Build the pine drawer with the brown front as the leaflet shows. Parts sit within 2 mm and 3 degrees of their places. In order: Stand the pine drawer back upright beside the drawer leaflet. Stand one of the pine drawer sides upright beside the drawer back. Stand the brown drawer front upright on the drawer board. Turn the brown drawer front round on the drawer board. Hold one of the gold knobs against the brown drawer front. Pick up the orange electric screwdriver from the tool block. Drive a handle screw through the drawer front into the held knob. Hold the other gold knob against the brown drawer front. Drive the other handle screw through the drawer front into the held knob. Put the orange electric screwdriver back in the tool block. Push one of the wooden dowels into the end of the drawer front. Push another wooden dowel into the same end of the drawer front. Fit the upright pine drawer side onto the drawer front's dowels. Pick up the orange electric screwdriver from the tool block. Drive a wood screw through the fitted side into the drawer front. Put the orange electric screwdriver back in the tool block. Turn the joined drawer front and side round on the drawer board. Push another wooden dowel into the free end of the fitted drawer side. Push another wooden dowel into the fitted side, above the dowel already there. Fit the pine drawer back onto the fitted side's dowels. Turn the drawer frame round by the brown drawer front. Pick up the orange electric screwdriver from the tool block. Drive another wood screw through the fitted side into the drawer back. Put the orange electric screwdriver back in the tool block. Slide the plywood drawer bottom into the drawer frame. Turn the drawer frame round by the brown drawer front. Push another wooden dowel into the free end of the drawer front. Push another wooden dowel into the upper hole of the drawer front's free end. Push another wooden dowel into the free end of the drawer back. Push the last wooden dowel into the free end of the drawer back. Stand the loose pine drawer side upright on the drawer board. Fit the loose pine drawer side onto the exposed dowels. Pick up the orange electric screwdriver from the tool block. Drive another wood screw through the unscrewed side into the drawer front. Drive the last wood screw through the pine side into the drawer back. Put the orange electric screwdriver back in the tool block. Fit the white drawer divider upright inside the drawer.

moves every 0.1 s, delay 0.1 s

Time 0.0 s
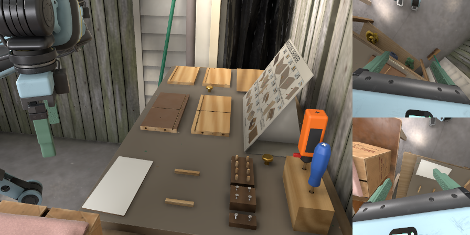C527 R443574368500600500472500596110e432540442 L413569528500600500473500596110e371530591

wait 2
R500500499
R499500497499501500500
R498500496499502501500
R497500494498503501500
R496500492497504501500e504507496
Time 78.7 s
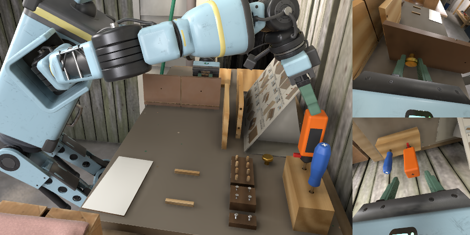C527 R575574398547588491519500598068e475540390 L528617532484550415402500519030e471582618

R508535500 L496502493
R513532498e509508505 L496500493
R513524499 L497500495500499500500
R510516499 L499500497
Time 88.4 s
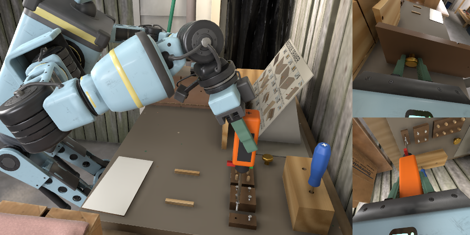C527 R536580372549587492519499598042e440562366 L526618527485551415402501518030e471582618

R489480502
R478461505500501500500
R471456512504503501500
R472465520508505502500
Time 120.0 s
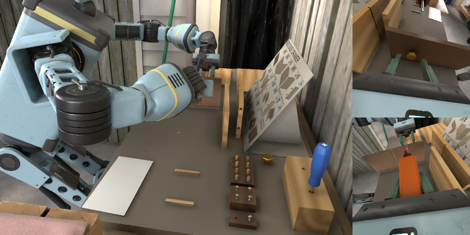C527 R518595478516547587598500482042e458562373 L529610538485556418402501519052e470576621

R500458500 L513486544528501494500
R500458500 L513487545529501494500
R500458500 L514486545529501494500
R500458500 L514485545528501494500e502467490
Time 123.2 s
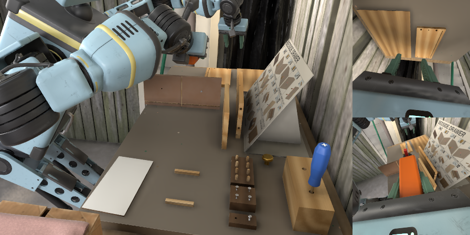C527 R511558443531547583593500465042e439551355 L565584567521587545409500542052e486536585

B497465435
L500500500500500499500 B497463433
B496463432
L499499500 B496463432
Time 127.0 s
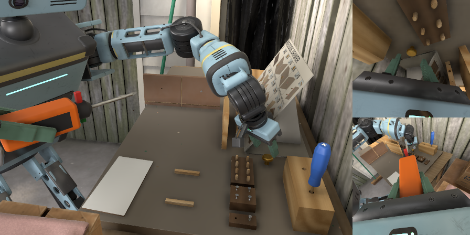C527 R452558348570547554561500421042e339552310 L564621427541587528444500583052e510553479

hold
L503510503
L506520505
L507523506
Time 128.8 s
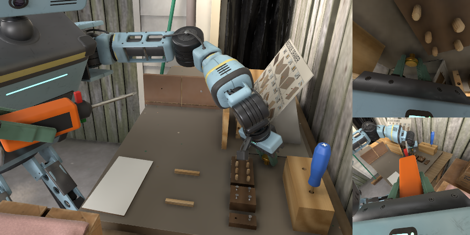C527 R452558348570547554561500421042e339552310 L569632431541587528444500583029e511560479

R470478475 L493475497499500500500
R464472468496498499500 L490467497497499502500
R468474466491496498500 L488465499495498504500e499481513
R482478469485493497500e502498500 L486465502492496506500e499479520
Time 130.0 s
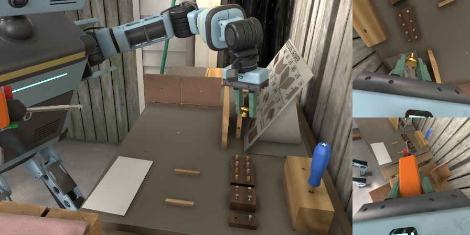C527 R442541320564567538576453455042e344547310 L547595435511599496429511569029e508545507

R512493484479489497500 L460497516487493515500
R513494483479489497500 L459499517488493515500
R513494483480489498500 L459499517488493515500
R512494484480488499500 L459499517488493516500
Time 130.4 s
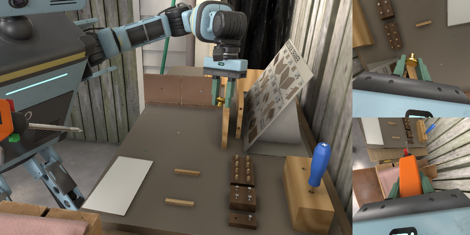C527 R447539312562574525578439485042e352543311 L530593442491597476420507559029e504549525

R511493484480487500500 L459499517489494517500
R511493484481487501500 L459498518489494518500
R512493484481487502500e519486506 L460495517489494519500
R512494484481486503500e521486507 L462492516489494520500
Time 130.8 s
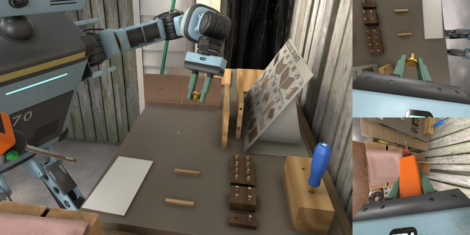C527 R452536305558580514578440518042e361538312 L512592450473587459414497551029e497556542

R511493484482486503500e520485508 L464488515489494520500
R511494483482486504500 L467485514489495521500
R511492483481486504500 L470482512489495522500
R511494484481486505500 L473481511490495522500
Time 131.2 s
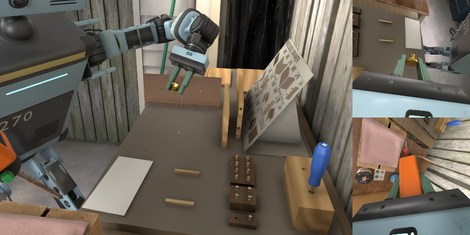C527 R457534298552585503573453549042e369532315 L497587456454568443413479545029e487563554

R511493484482486505500 L477480510491496520500
R511492484482486504500 L486487506494498513500
R512492484482486504500 L495495502
R512493483482486505500
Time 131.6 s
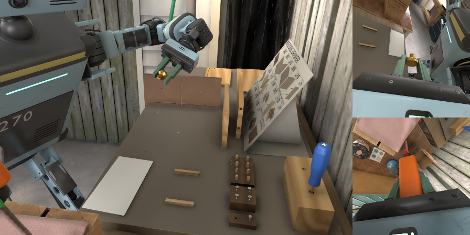C527 R462531291547588489563475574042e378528319 L488579460442546433419461544029e479566561

R511493484483486505500
R507495491489491502500
hold
R499499500499500500500
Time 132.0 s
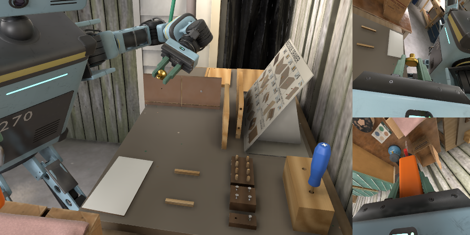C527 R466529284545587478549497587042e385525323 L487579460442546433419461544029e479566561

hold
hold
B499503502
B498508507
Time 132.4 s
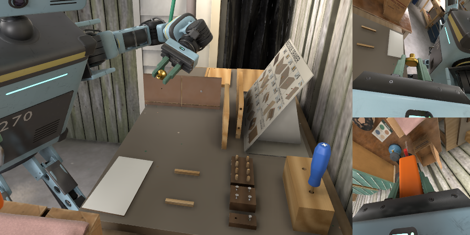C527 R466529284545586477549498587042e384525323 L487579460442546433419461544029e479566561

B496513512
B494518516
B493523520
B492527523
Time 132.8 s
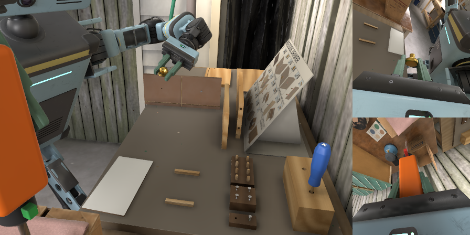C527 R473529292545587479546498589042e390525328 L489579468444546431418461541029e477566569

B490531526
R500499501 B489533529
B489535531
B488536532
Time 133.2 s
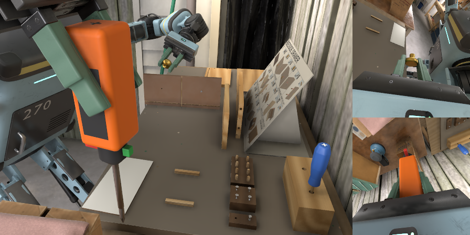C527 R489529313547587482539498592042e403525343 L491579490449546427415461535029e472566589

B488536532
B488536531
B489535530
B490532528
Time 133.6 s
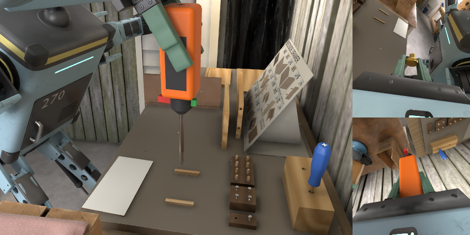C527 R506529340548587487530498595042e418525361 L491579516457546422412461526029e462566614

B491529526
B491526523
B493522519
B495517515
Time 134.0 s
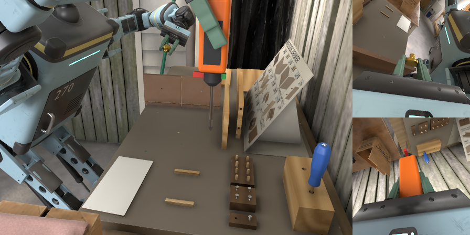C527 R519529364549587490522498597042e429525378 L490579538463546419410461519029e453566633

B496512511
B498507506
hold
hold
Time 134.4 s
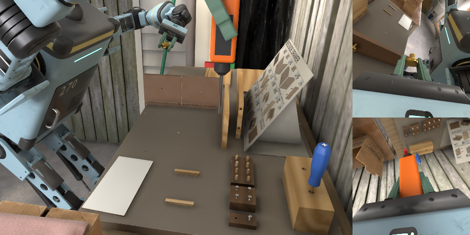C527 R523529375549587492519498598042e433525385 L488579548466546418409461516029e449566641

hold
hold
hold
R508518499 L500516501
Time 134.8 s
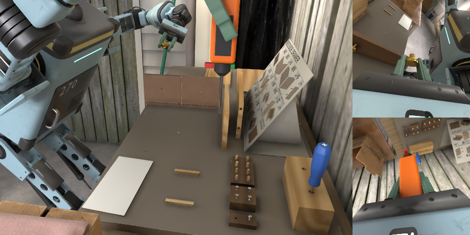C527 R523529374550587492519498598042e433526385 L488579547466546418409461516029e449566641

R516538497 L500533501
R520548496 L501541500
R519545497499500500500 L501540501
R519545498e507519495 L500539501
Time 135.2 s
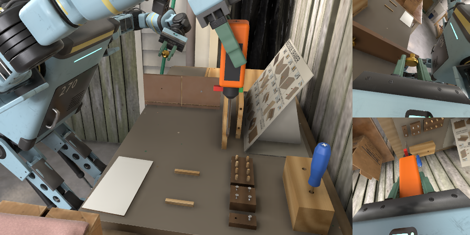C527 R529543373549587492519498598042e435533382 L489590548465545418409461517029e448567641

R519545497e508518497 L501539501
R518545496500500501500e508520499 L501539501
R518546497e511520501 L500538500
R518545497e511520502 L499530495
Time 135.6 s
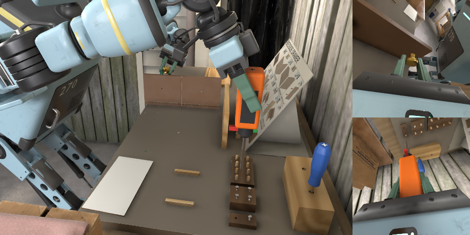C527 R537562372549587491519499598042e438541381 L489607548465545418409461517029e449568641

R517543498e511519503 L498520489
R511535499 L498510485
R504529499 L497503485
R500515499 L498499490
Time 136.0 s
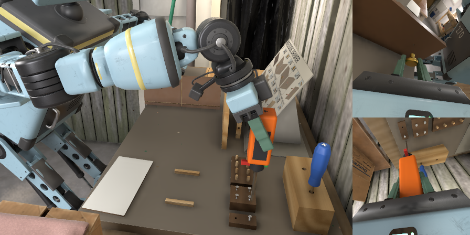C527 R544581371548587491519499598042e442550381 L488617544465546418409461517029e454569639

hold
hold
hold
R500499501
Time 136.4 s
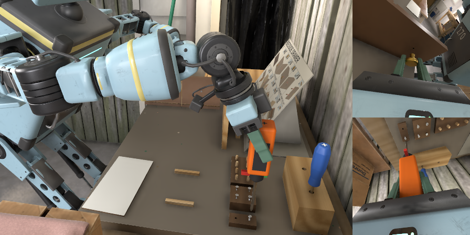C527 R544585370548587491519499598042e442552380 L488617541465546418409461517029e455569639

hold
L499500500
hold
L500500499
hold
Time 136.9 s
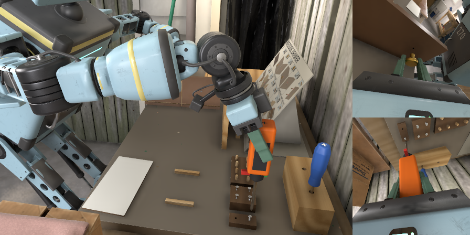C527 R544585371548587491519499598042e442552381 L487617541466546418409461517029e455569639

L500500500
hold
R499500500 L499500499
R499502499 L498500495
R499504498 L498500493
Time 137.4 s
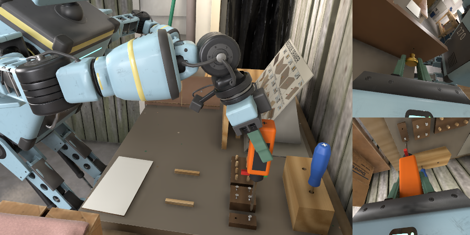C527 R544586371548587491519499598042e442552380 L487617541466546418409461516029e455569639

R500504499 L498500492
R500503500 L498500493500500499500
L498500493
L498500493
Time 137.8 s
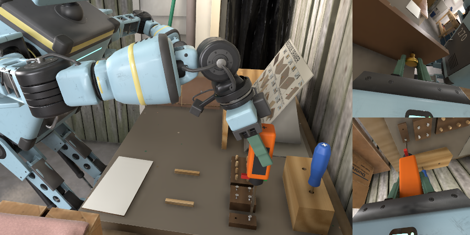C527 R544588370548587491519499598042e442553380 L487617537466546418409462517029e457569638

L499500495
L500500497
L499500498
L499500498
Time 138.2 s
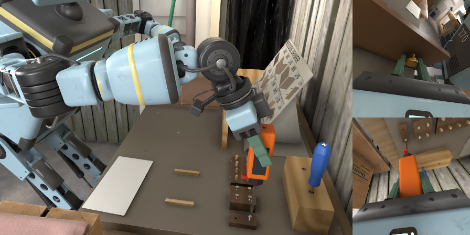C527 R544588370548587491519499598042e442553380 L486617535466546418409462517029e458569637

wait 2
L500500500
hold
R499500500
R499501500 L499501500
R500502500
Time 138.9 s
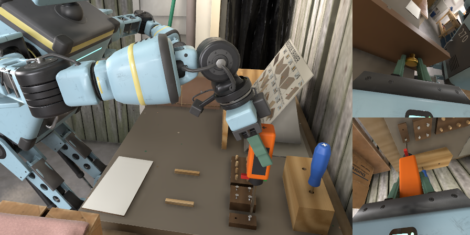C527 R544588370548587491519499598042e442553380 L486617535466546418409462517029e459569637

R500502500
R500503500
R500503500
R499503500 L500500499
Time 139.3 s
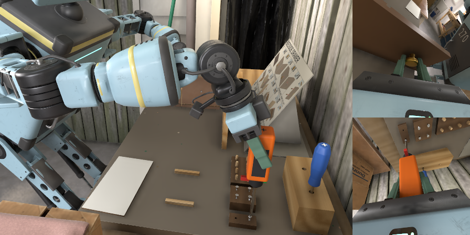C527 R544589370548587491519499598042e442554380 L486617535466546418409462517029e459569637

R500503500
R500503500
R500504500
hold
